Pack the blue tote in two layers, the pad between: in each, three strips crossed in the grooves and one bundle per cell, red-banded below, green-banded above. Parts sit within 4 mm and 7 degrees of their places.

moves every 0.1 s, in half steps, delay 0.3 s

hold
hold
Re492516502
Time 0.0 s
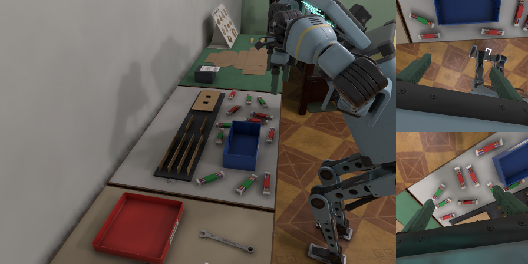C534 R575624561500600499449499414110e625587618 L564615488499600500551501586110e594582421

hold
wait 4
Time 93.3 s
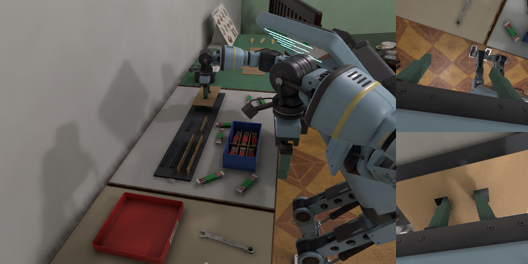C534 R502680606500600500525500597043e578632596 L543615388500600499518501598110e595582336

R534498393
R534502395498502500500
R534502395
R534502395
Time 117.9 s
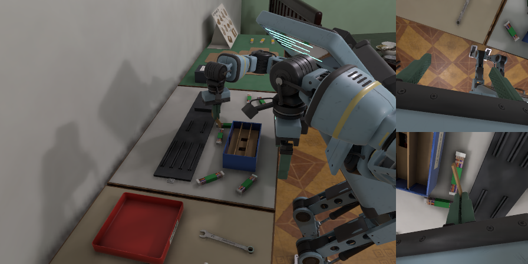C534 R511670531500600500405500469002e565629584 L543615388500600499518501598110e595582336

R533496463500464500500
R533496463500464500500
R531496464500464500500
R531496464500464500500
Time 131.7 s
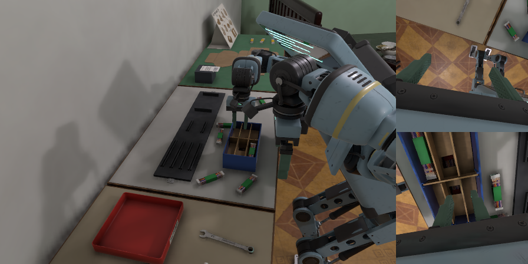C534 R532670513498600492402500521033e565628584 L543615388500600499518501598110e595582336

R451510569492496502500
R463508551494496502500
R476506530
R490502514
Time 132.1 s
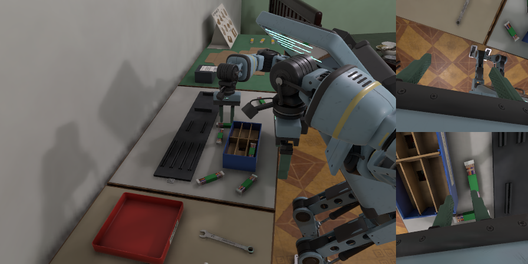C534 R520673529498599484402501519033e573630592 L543615388500600499518501598110e595582336

R496500504500500502500
R500500500
hold
R500502500500500500496
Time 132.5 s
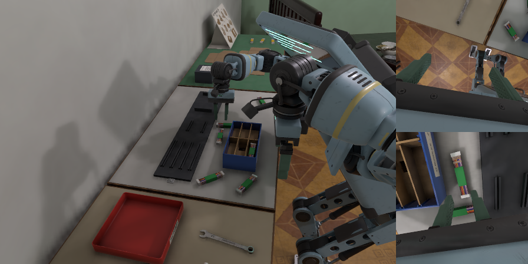C534 R515674535497598482401500517033e575632594 L543615388500600499518501598110e595582336

R500508508
R502520514
R502544514
R500562510
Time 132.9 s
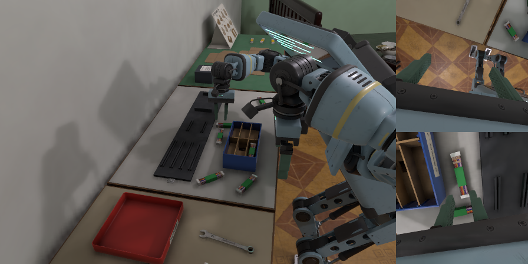C534 R515674535496598482401499517029e576632594 L543615388500600499518501598110e595582336

R500560506
R500548502500498500500
R500534500
R500524500
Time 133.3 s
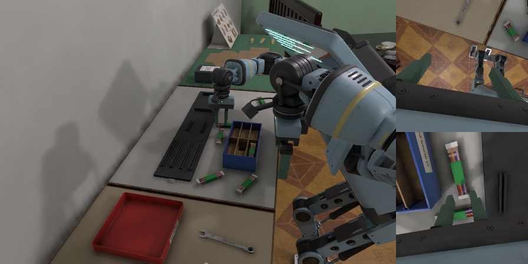C534 R515684538496598482401500517029e578636596 L543615388500600499518501598110e595582336

R500512500
hold
hold
R500500500500500500491
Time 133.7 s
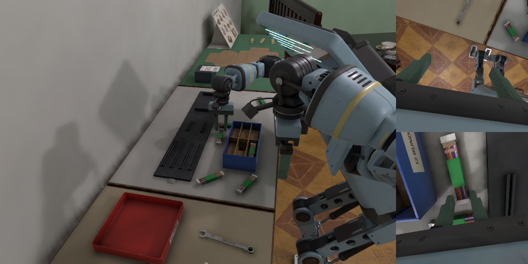C534 R515691538497598482401500516029e578639595 L543615388500600499518501598110e595582336

hold
hold
hold
hold
hold
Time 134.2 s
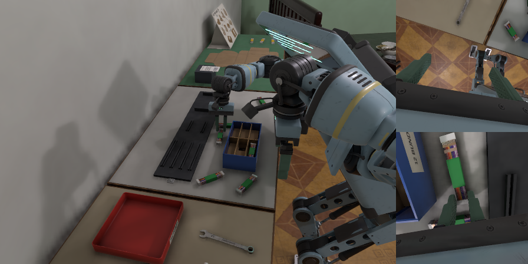C534 R515691538497598482401500516022e578639595 L543615388500600499518501598110e595582336

R500484500
R500466500e498476502
R500436498e498468502
R504416492e490464496
R515416466504504498500
R529430440508506498500
